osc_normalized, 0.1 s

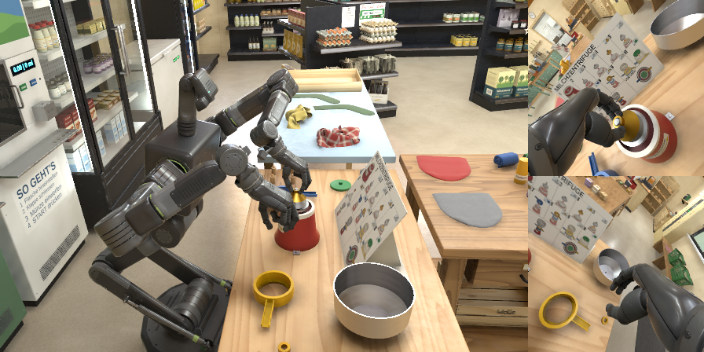R 459 -361 301, 0 0 -100, 99 17 0, 26, tips 15 26 124, 24 67 126, 6 67 125, -10 40 66, -21 39 60. L 440 -4 204, 2 3 -100, -100 0 -2, 17, tips 15 -30 124, 24 -61 125, 6 -62 126, -10 -43 56, -22 -41 51. Base. Camera 678 -1235 922, -24 85 -47, 97 25 -4

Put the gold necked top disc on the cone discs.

[0.000, 0.000, 0.000, 0.000, 0.000, 0.000, 0.46, 0.000, 0.000, 0.000, 0.000, 0.000, 0.000, 0.000, 0.000, 0.000, 0.000, 0.000, 0.000, 0.000, 0.000, 0.000, 0.003, 0.000, -0.017, 0.000, 0.000, 0.000, 0.95, 0.000, 0.000, 0.000, 0.000, 0.000, 0.000, 0.000, 0.000, 0.000, 0.000, 0.000, 0.000, 0.000, 0.000, 0.000, 0.000, 0.000, 0.000]
